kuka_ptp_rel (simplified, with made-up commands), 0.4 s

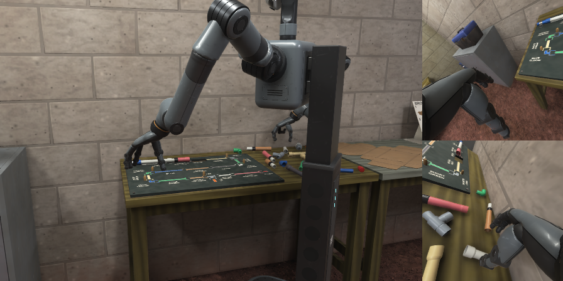R joints -63 77 2 88 -4 24 66, 226 -602 78, 0 1 -100, 99 14 0, 68, tips 17 4 124, 27 89 125, 6 89 125, -13 40 67. L joints 20 120 -78 121 -31 -11 139, 385 452 181, 0 1 -100, -99 -13 0, 96, tips 17 13 122, 29 -106 123, 6 -107 125, -18 -107 121. Torso joints 781. Base. Camera -353 1386 543, 45 -86 -23, -88 -47 0

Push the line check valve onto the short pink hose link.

R: PTP_REL {A1 8.64, A2 0.51, A3 -9.33, A4 -21.41, A5 0.40, A6 20.73, A7 -6.89}
R: GRIP(68.5)
L: PTP_REL {A1 0.07, A2 -0.02, A3 -0.07, A4 -0.07, A5 -0.11, A6 0.05, A7 0.10}
